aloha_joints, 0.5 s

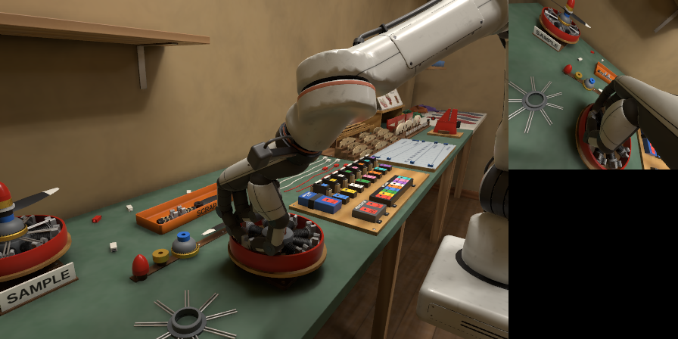R joints -65 12 102 -62 75 68, 407 444 53, -1 -6 -100, 99 -14 0, 7, tips 25 46 154, 25 85 156, 9 64 89, -15 60 80, -31 60 72. Torso joints 327. Base. Camera 111 821 334, 59 -76 -29, -79 -62 1
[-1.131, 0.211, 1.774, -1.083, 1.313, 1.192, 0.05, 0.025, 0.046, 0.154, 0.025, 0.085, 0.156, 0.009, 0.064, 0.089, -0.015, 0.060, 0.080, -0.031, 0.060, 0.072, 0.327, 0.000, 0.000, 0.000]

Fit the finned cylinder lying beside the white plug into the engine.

[-1.132, 0.207, 1.782, -1.085, 1.307, 1.205, 0.09, 0.025, 0.043, 0.154, 0.025, 0.089, 0.157, 0.009, 0.064, 0.089, -0.015, 0.061, 0.079, -0.030, 0.059, 0.072, 0.327, 0.000, 0.000, 0.000]
